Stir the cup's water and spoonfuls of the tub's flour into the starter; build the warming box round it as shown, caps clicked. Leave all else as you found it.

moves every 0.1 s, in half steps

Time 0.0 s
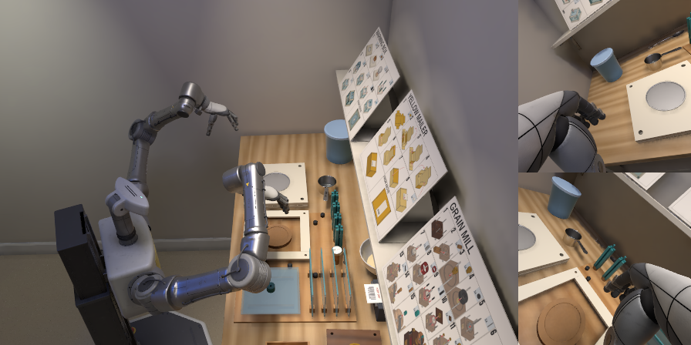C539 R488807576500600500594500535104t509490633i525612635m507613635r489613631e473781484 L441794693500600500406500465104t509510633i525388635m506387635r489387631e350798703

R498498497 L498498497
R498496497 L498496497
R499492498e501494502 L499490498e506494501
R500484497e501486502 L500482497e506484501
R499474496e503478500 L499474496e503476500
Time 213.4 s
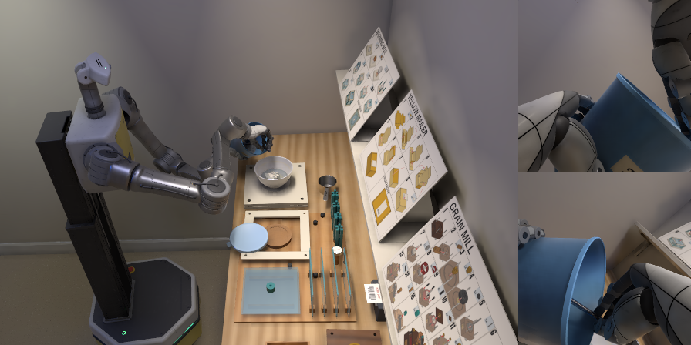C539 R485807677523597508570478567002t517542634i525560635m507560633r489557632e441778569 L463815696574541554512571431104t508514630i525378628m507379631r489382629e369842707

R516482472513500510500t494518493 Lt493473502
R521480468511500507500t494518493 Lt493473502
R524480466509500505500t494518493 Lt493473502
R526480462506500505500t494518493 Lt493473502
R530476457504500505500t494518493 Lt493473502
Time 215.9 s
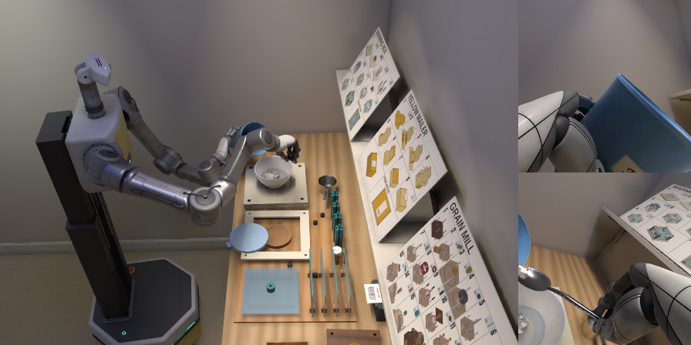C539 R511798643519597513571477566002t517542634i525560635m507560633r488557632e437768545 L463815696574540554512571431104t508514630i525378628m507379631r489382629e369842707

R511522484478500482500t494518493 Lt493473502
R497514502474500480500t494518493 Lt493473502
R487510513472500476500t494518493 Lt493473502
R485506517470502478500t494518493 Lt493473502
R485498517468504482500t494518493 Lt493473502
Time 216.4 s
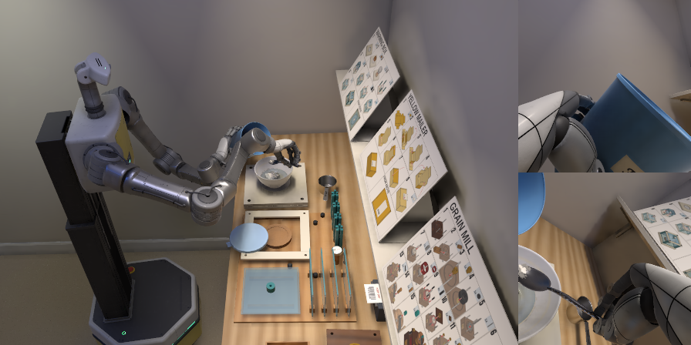C539 R512803641537592490568480571002t517542634i525560635m507560633r488557632e438770549 L463815696574540554512571431104t508514630i525378628m507379631r489382629e369842707

R485490519466506486500t494518493e522474551 Lt493473502
R483486521465508487500t494518493e524468560 Lt493473502
R483484524465510487500t494518493e521470562 Lt493473502
R481484525466510489500t494518493 Lt493473502
R478484524464510490500t494518493 Lt493473502
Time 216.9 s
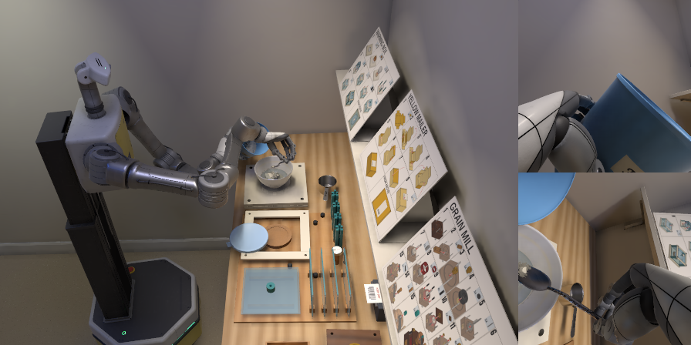C539 R509799645546578459572495570002t517542634i525560635m507560633r488557632e443762563 L463815696574540554512571431104t508514630i525378628m507379631r489382629e369842707

R478484527466512489500t494518493 Lt493473502
R476484528467514487500t494518493 Lt493473502
R478486527470512488500t494518493 Lt493473502
R482488522475510491500t494518493 Lt493473502
R485492517482508494500t494518493 Lt493473502
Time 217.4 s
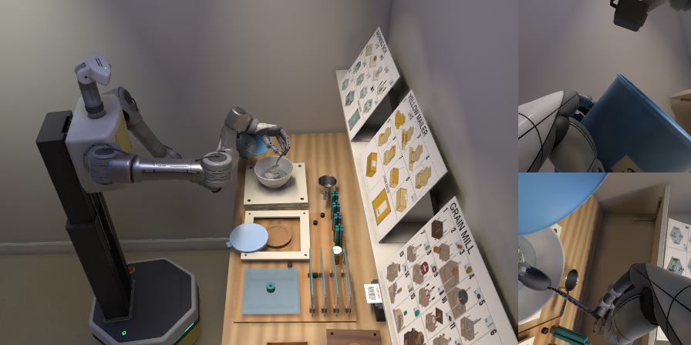C539 R504795651547558434579506561002t517542634i525560635m507560633r488557632e445758582 L463815696574540554512571431104t508514630i525378628m507379631r489382629e369842707

R490492510489506496500t494518493 Lt493473502
R494496502t494518493 Lt493473502
R496498501497500500500t494518493 Lt493473502
Rt494518493m500499500 Lt493473502
Rt494518493 Lt493473502
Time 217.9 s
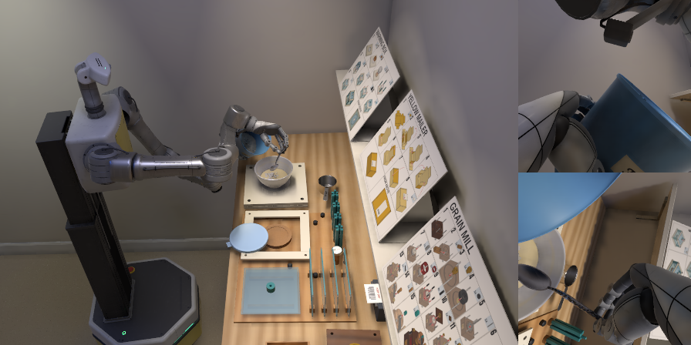C539 R503795653547553429580508559002t517542634i525560635m507560634r488557632e445758587 L463815696574540554512571431104t508514630i525378628m507379631r489382629e369842707

Rt494518493 Lt493473502
Rt494518493m500498499 Lt493473502
Rt494518493 Lt493473502
Rt494518493 Lt493473502
R498496497t494518493 Lt493473502
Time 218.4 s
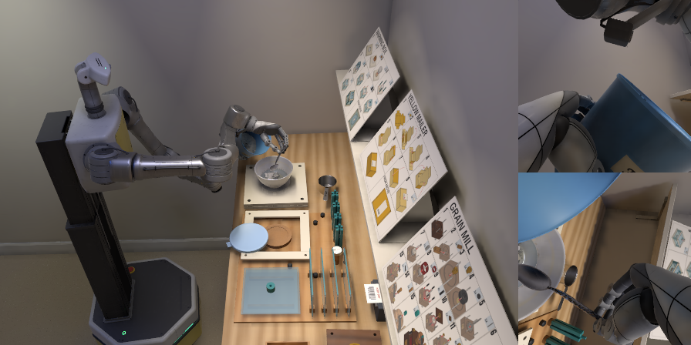C539 R503794653547553429580508559002t517542634i525560635m507560634r488557632e445757587 L463815696574540554512571431104t508514630i525378628m507379631r489382629e369842707

Rt494518493 Lt493473502
R499498498t494518493 Lt493473502
Rt494518493 Lt493473502
Rt494518493 Lt493473502
Rt494518493 Lt493473502r501508502
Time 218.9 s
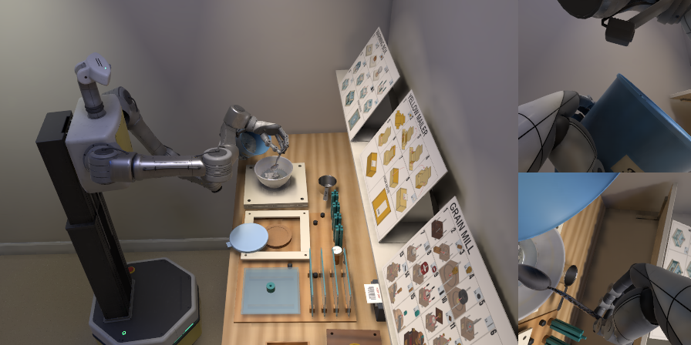C539 R503794652547553429580508559002t517542634i525560635m507560634r488557632e445757586 L463815696574540554512571431104t508514630i525378628m507379631r489382629e369842707

R499496496504498499500t494518493 Lt493473502
R503492490508496501500t494518493 Lt493473502
R505486484514490502500t494518493 Lt493473502
R508482478521486504500t494518493 Lt493473502
R512480473526484505500t494518493r501496498 Lt493473502
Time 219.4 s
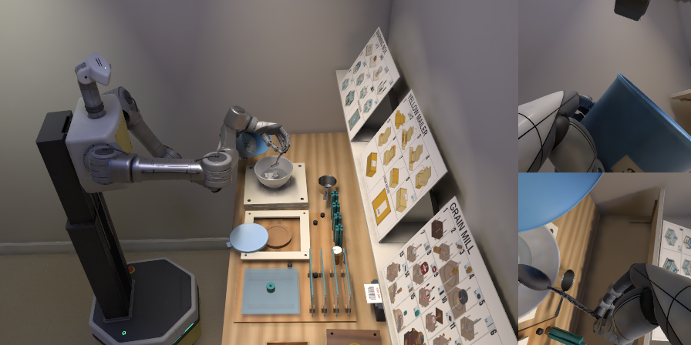C539 R505792650551561439576502565002t517542634i525560635m507560634r488557632e445757578 L463815696574541554512571431104t508514630i525378628m507379631r489382629e369842707

R514478469531482504500t494518493e492496415 Lt493473502
R514478472532482505500t494518493e490500422 Lt493473502
R510478480531486511500t494518493e488506436 Lt494473502
R504480489532490515500t494518493r500497499e489506450 Lt494473502
R499482498530496519500t494518493 Lt494473502i499517505
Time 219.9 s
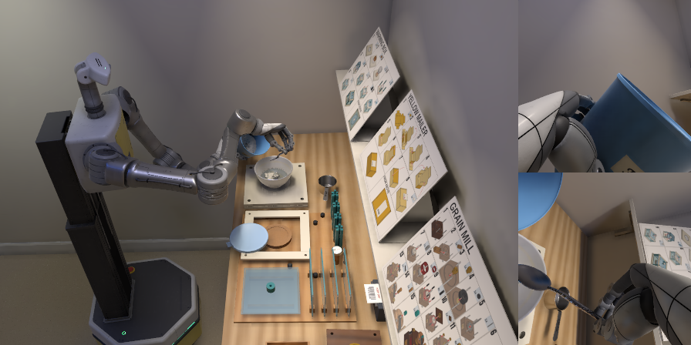C539 R508788645551579466567488573002t517542634i525560635m507560634r489557631e443757559 L463815696574540554512571431104t508514630i525378628m507379631r489382629e369842707

R495484504530500522500t494518493 Lt494473502
R495486506531500524500t494518493 Lt494473502
R492488509528500524500t494518493 Lt494473502
R489490511524500522500t494518493 Lt494473502
R477500523513496513500t494518493 Lt494473502
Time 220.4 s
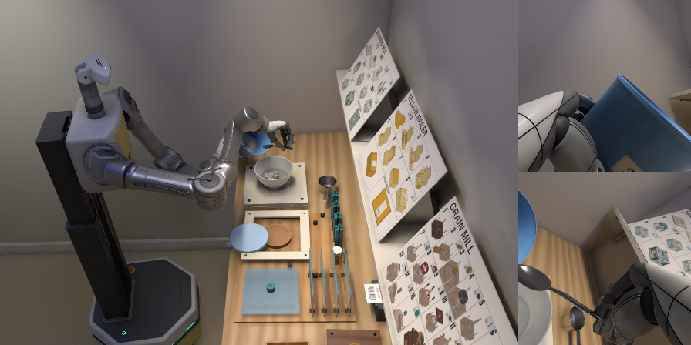C539 R506786648533594490570484570002t517542634i525560635m507560634r489557631e441759554 L463815696574540554512571431104t508514630i525378628m507379631r489382629e369842707

R462516542496494501500t494518493 Lt494473502
R451526558485492494500t494518493 Lt494473502
R448528563481492492500t494518493 Lt494473502
R449530558481492492500t494518493 Lt494473502
R454528551481492492500t494518493e508502552 Lt494473502
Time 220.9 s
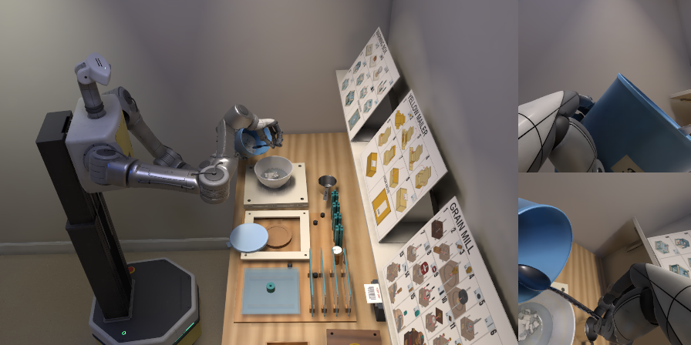C539 R495793662537591481564490576002t517542634i525560635m507560634r489557631e444761566 L463815696574540554512571431104t508514630i525378628m507379631r489382629e369842707

R462522542486494495500t494518493e507496548 Lt494473502
R471518531493496498500t494518493 Lt494473502
R476518524497496500500t494518493 Lt494473502
R479520522497496500500t494518493i498489495 Lt494473502r500509502
R480520520t494518493 Lt494473502
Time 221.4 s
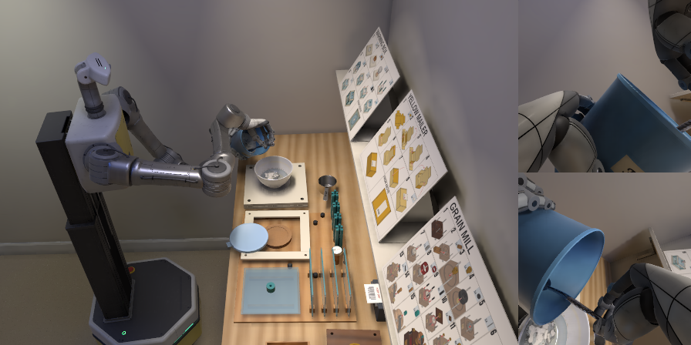C539 R488799671540588476561494579002t517542634i525560635m507560634r489557631e445762575 L463815696574540554512571431104t508514630i525378628m507379631r489382629e369842707

R479520522498498501500t494518493 Lt494473502
R480520520t494518493 Lt494473502m500513501
R480520520498498501500t494518493 Lt494473502
R482518516501498502500t494518493 Lt494473502
R484512512504500505500t494518493 Lt494473502
